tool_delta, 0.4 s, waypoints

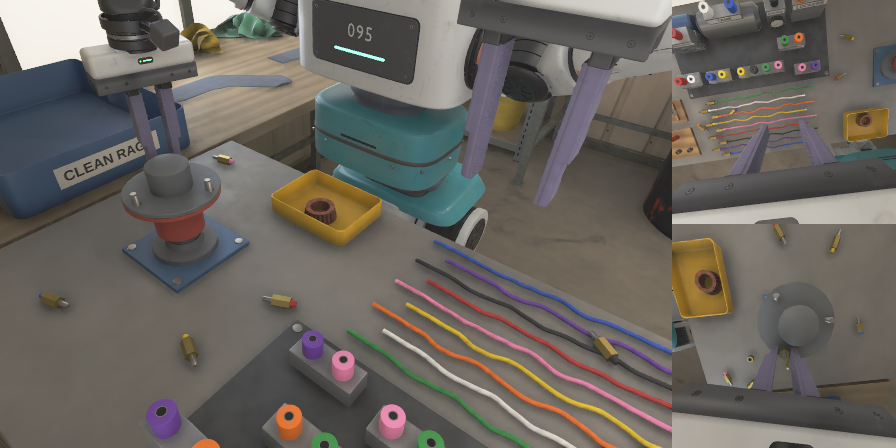R -250 343 587, 0 100 0, -80 0 -60, 23. L 157 208 338, 0 100 0, -78 0 63, 56. Base. Camera 1326, 1 62 79, 100 -2 0

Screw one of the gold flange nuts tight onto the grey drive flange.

R500500500500500497477 L499500500500500499500 B500500500
